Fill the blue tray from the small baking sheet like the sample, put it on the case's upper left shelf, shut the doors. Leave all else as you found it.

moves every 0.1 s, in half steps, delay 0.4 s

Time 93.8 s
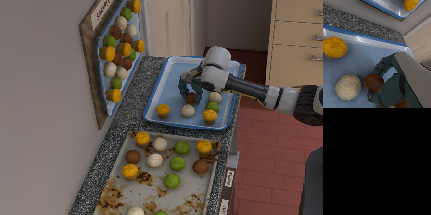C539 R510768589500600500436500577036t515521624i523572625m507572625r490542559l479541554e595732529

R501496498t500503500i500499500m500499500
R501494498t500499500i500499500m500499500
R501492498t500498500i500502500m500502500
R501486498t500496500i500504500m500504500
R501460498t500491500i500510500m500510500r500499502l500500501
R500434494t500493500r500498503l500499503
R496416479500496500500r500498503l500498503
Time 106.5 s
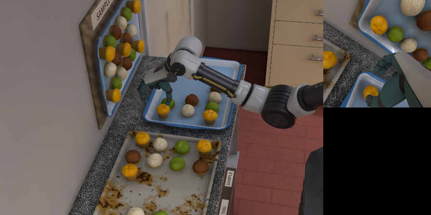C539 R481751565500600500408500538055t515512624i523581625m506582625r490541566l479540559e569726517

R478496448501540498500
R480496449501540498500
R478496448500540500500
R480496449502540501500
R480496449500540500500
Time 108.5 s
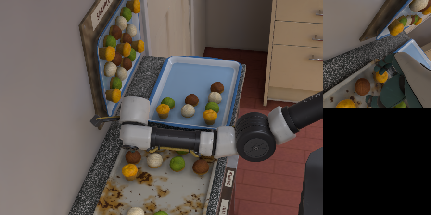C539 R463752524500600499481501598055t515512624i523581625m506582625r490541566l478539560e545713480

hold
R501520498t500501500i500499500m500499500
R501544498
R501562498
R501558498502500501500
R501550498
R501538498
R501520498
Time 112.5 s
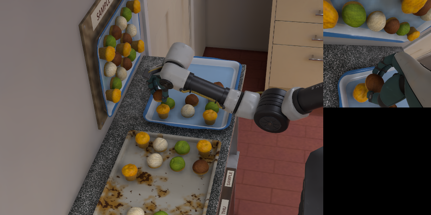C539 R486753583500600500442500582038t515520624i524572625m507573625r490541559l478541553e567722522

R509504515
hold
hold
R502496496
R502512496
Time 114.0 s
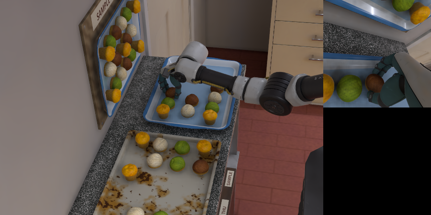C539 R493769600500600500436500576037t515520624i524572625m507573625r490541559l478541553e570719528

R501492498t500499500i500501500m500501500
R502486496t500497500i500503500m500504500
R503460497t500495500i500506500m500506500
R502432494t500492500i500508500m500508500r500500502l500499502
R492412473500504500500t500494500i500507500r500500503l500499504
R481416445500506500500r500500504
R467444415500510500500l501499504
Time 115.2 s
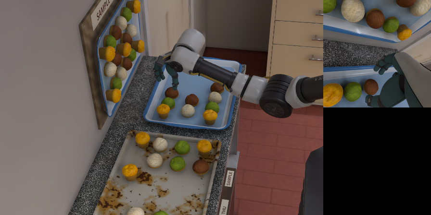C539 R489751588500600500440500580056t515511624i524582625m507582625r490541563l479539558e568722522

R457496388500516500500
R456498389500516500500
R461504395498512499500
R467506411
R480504444
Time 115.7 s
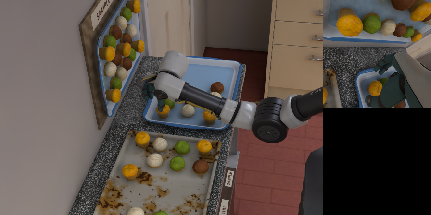C539 R478751560499600500451499587056t515511624i524582625m507582625r490540565l479539560e559725502

R493500475
hold
hold
hold
R502526496t500502500i500499500m500499500
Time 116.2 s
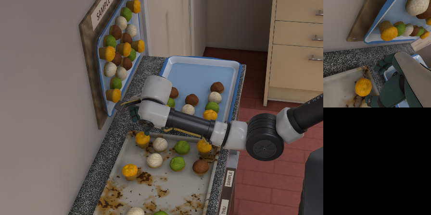C539 R470752540500600500457500590056t515511624i524582625m507582625r490540566l479539560e554723490

R502552496t500506500i500497501m500497500r500500499l500500499
R503564497t500501500i500499500m499500500r500500501l501500500
R503550499502500501500m499500500r500500501
R503530499i500501500
hold
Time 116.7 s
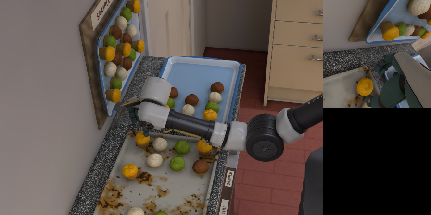C539 R470756540500600500457500590054t515512624i524581625m507582625r490540566l479539560e555724490

hold
Rm501500500
hold
Rt500505500i500495500m500495500
hold
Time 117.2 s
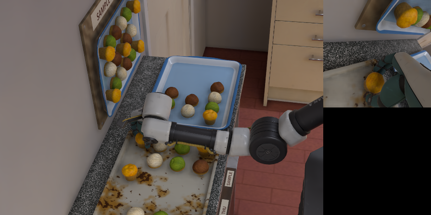C539 R470765540500600500457500590053t515513624i524581625m506581625r490540566l479539560e556725489

Rt500505500i500495500m500495500
Rt500504500i500495500m500495500
Rt500504500i500495500m500495500
Rt500499500i500499500m500495500
Rt500504499i500499499m500499499r500500499
Rt501507499i499498499r500500497l500500498
R503480497l500500497
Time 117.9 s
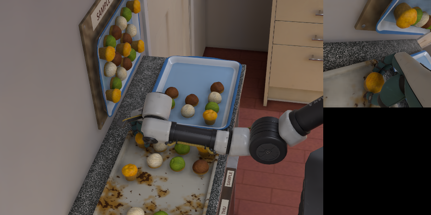C539 R470765540500600500457500590042t515518625i524574626m506574625r490540566l479539560e556725489

R503448497i500496500m500497500r500500497
R510422508500498500500i500496500r500500497l500500497
R523414529500496500500r500500497
R544434557500494500500t500505499r500501498l500501498
R560462581500490500500
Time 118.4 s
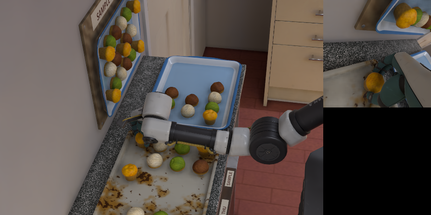C539 R470763540500600500457500590040t515519624i523574625m506574625r490540564l479539557e556725489

R570488593500488500500
R572496598500488500500r499501499l500501499
R571496596500488500500
R569496595501488498500t500506499i500496499m500497499
R570496593501488498500
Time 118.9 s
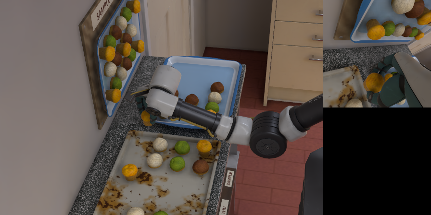C539 R479749553500600500452500588038t515519624i524573625m506573625r490541560l479540554e561728501

R571496596500488500500
R573496597500486500500
R571498596500486500500
R568506588502488501500
R559518578
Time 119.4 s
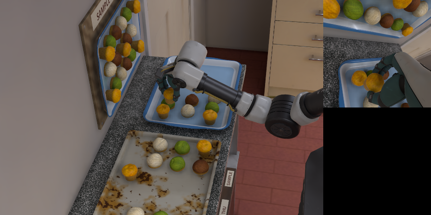C539 R496749577500600500443500582037t515520624i524572625m506572625r490541559l478541554e578729523

R543522554
R522510526
hold
hold
hold
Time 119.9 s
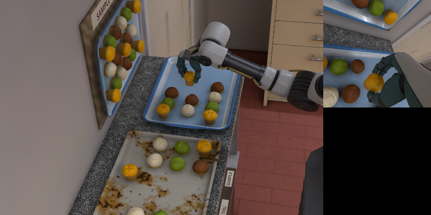C539 R513752600500600500436500576036t515520624i524571625m506572625r490542559l478541554e594723539

R499524497
R499550497
R499562497
R499550497
R501528498
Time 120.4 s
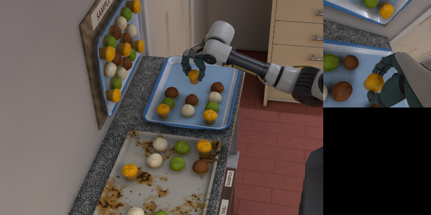C539 R514754602500600501436499577036t515521624i524571625m506572625r490542559l478541554e595724539

R502510496
hold
hold
R501494498t500502500i500499500m500499500
R501492498t500499500i500500501m500500501
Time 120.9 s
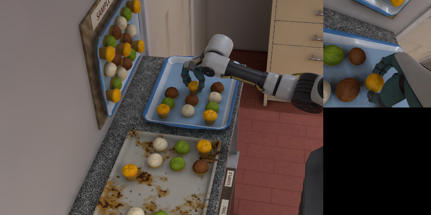C539 R513765602500600500436500576036t515521624i524571625m506572625r490542559l478541554e594726536

Rt500498500i500502500m500502500
R503486497t500496500i500504500m500504500
R503462497t500492500i500509499m500509499r500500502l500500501
R502438494i500508500m500508500r500498503l501498503
R499428480499494502500r500498503
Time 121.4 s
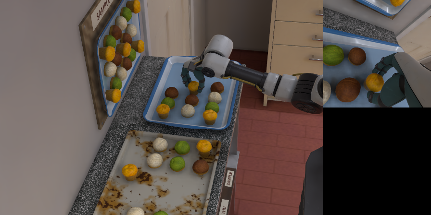C539 R513765602500600501436500577038t515519624i524572625m506572626r490542559l478541554e594726536

R500440463498486499500m500502500r500499503l501499504
R501460451498474499500m500501500l500500503
R501482444500466500500r500500502l500500502
R501494438500462500500r500500502l500500501
R502498432500460500500
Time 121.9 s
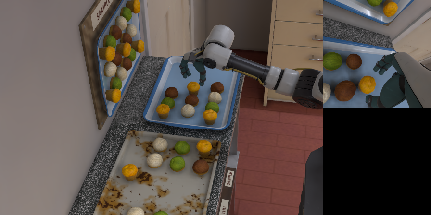C539 R513753599500600500433499574055t515511624i524581625m506582625r490540563l479539557e597724539

R501496429500460500500
R501496429500462500500
R500496431498462499500
R500496431498462499500
R500496431498460499500
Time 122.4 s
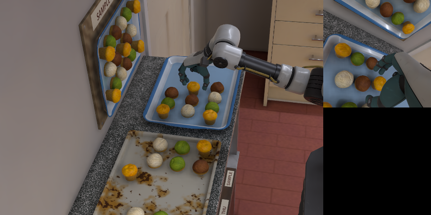C539 R514751584500600501413500549056t515511624i524581625m506582625r490540566l478539559e606725540

R499496428499460502500
R499498428499462502500
R500498431500462500500
R500498431498462499500
R498496430498462499500
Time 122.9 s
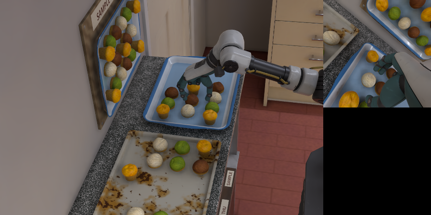C539 R514751567500600500402500517056t515511624i524581625m506582625r490540566l478539559e610726540

R499496428500462500500
R498496430500462500500
R501498429500460500500
R500496431500462500500
R500496431500462500500
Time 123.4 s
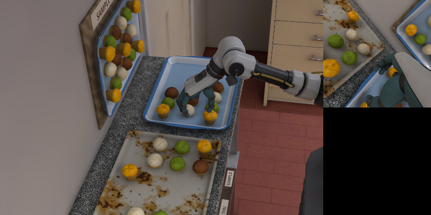C539 R513751550500600500401500485056t515511624i524581625m506582625r490540566l478539559e610729537

R498496430498462499500
R498498430498462499500
R499498433500462500500
R500496442500462500500
R501498451500464500500
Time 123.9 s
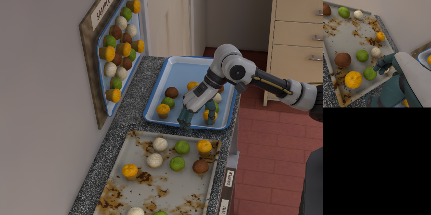C539 R513751533500600500412500452056t515511624i524581625m506582625r490540566l478539559e604734529

R501502440500478500500
R500506426
R500504442
hold
hold
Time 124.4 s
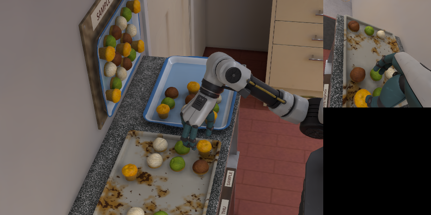C539 R513751516499600500430500429056t515511624i524581625m506582625r490540566l478539559e596739519

hold
hold
hold
hold
R500498496
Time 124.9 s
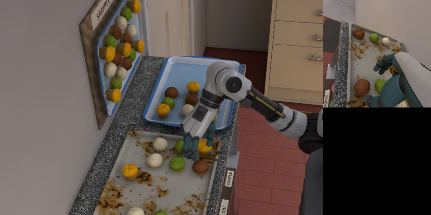C539 R513752511500600500430500429056t515511624i524581625m506582625r490540566l478539559e594742511

hold
hold
hold
R501520498t500502500i500499500m500499500
R499544497
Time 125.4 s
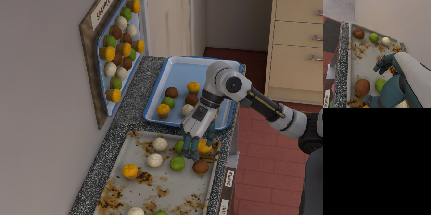C539 R513752511500600500430500429056t515511624i524581625m506582625r490540566l478539559e594742510

R500560496
R501560498
R501552498
R501540498500500500500
R501520498
hold
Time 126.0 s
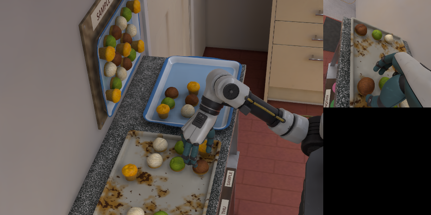C539 R513761511500600500430500429053t515513624i524581625m506581625r490540566l478539559e597744507

R501498498
hold
hold
Rt500505500i500495500m500495500
hold
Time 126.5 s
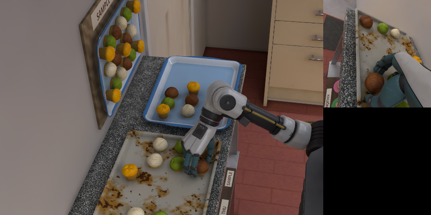C539 R513769511500600500430500429053t515513624i524581625m506581625r490540566l478539559e599745505

Ri500495500m500495500
Rt500504500i500495500m500495500
Ri500495500m500495500
Rt500499500i499498500m500501500
Rt500504500m500499500
Rt500506499m500498499r500501498l501500498
R501480498t501507499i500498499m500497499r500500497
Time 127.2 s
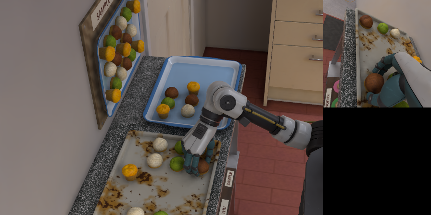C539 R513769511500600500430500429042t515517624i524573625m506574625r490540566l478539559e599745505

R501450498i500497499m500496499r500500497l501500497
R501424509t500505500r500500497
R500416526500504500500i500497500r500500497l500500498
R502434553500514500500r500501498l500501498
R504462581500526500500
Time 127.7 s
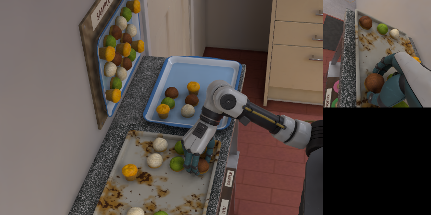C539 R513765511500600500430500429041t515518624i524573625m506574625r490540563l479539557e598744506

R506488602500534500500
R507498611498538499500t500506499i500497500r500501499l500501499
R505498614500538500500
R505496616500536500500
R505496614502536501500
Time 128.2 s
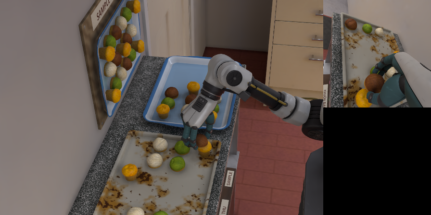C539 R514752527500600500420500440039t515519624i524573625m507573625r490541560l479540554e602736526

R505496614502536501500
R505498616502538501500
R504498618500536500500
R505498614500536500500
R505496614502536501500
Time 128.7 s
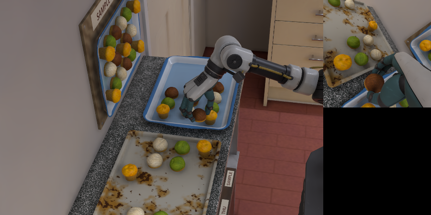C539 R515752556500600500405500468038t515520624i524572626m507573625r490541559l478541554e611723542

R505496614503536499500
R505496616503536499500
R505498610502536501500
R504500597502534501500
R505506584502526501500
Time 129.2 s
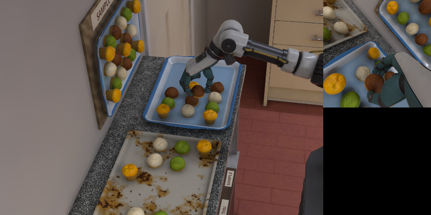C539 R516753586500600499400500500038t515520624i524572625m507573625r490541559l478541554e608716548

R503518577503514499500
R503522562
R499514530
hold
R502496494
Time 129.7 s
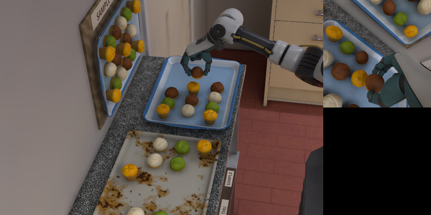C539 R517755611500600499403500524038t515520624i524572625m507573625r490541559l478541554e595711549

hold
R504498495
R502520496
R502546496
R500556496
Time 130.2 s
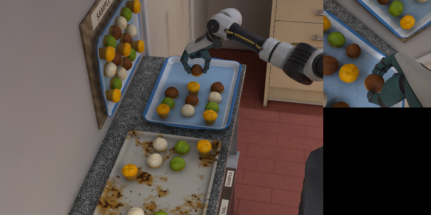C539 R517757615500600500403500524037t515520624i524572625m507573625r490541559l478541554e590709549

R502548494
R504526495
R504508495
hold
hold
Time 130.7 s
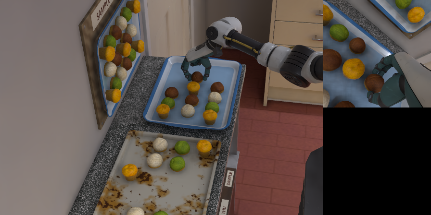C539 R517767615500600500403500524037t515520624i524572625m507573625r490541559l478541554e587710547

R502496496
Rm500498500
R502494496t500501500i500499500m500499500
Rt500499500i500501500m500501500
R502492496t500497500i500503500m500503500
R502488496t500495500i500505500m500505500
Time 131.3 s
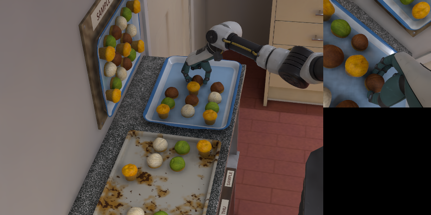C539 R517769615500600500403500524037t515520624i524572625m506573625r490541559l478541554e586710546

R503464497t500492500i500510500m500508500r500500502l500499502
R503438493t500494500i500508500r500500503l500499504
R500418478r500500503
R496416457499498502500r500500503l501499503
R488438428499490502500l501499502
R482468406500480500500r500500502
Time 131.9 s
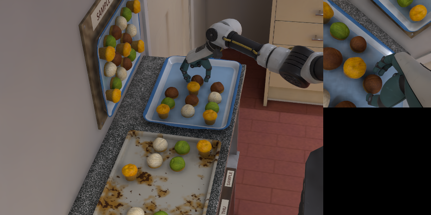C539 R517763615500600500403500524054t515512624i524581626m507581625r490541561l478540556e589710547

R479490392498476499500l500500501
R478496390498476499500r500499501
R478498390498480499500r500499501
R476496389500480500500
R478496390500480500500
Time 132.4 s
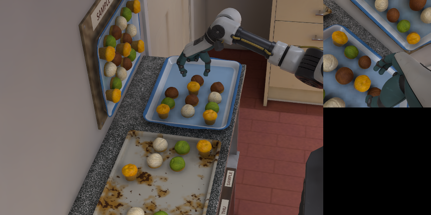C539 R513751598500600501401500513056t515511624i524582626m507582625r490541565l479539559e600715548

R478498390498480499500
R478498390498480499500
R477496387499478502500
R478496390500478500500
R478496390500480500500
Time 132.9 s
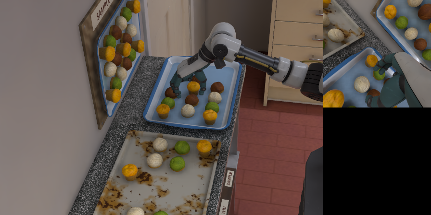C539 R508751571500600500400500496056t515511624i524582626m507582625r490540566l479539559e601724540

R476496389500480500500
R477496391498480499500
R479496392498478499500
R479498397500478500500
R480502401500484500500
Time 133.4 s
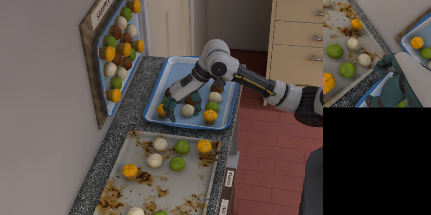C539 R502751543500600500402500478056t515511624i524582626m507582625r490540566l479539559e593735525

R482506411
R489504442
R497500475
hold
hold
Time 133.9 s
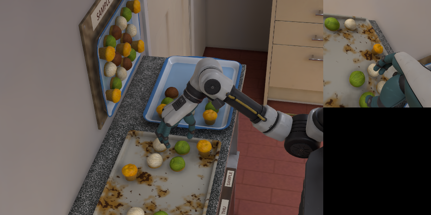C539 R497752518500600500407500464056t515511624i524582626m507582625r490540566l479539559e582741502

hold
R502520496t500501500
R500544496t500506500i499498500m500498500r500500499l500500499
R502562496t500501500i499500500m499500500r500500501l501500500
R501560498t500505500i500497500m500497500r500500499l500500499
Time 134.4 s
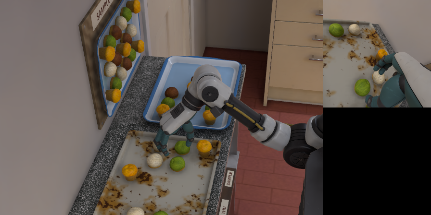C539 R496752515500600500407500464056t515511624i524582626m507582625r490540566l479539559e581741499

R501552498t500499500i500499500m500499500r500500501l500500501
R501538498
R501520498m500501500
hold
hold
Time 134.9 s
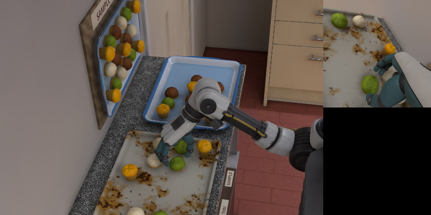C539 R496767515500600500407500464050t515515624i524580626m506580625r490540566l479539559e586743497

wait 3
R503496499
hold
hold
R501496498
hold
hold
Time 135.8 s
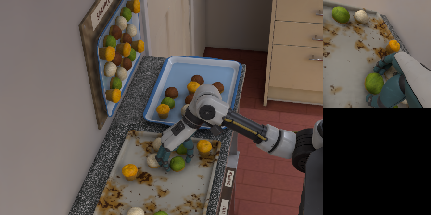C539 R496769515500600500407500464052t515513624i523580626m506581625r490540566l479539560e587744496

Rt500505500i500495500m500495500
hold
Rt500505500i500495500m500495500
Rt500504500i500495500m500495500
Rt500499500i500494500m500495500
Rt500501500i500499500m500499500
Rt501507499i500499499m500500499r500500498l500500498
Rr500500497l501500497
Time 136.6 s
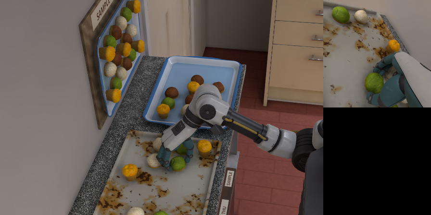C539 R496769515500600500407500464043t515518624i524575626m506576625r490540566l479539560e587744496

R501480498t501507499i500497499m500498499
R501450498m500496500r500500497l501500497
R504424510502502501500t500505500r500500497
R515416532500504500500m500497500l500500498
R529432561500508500500
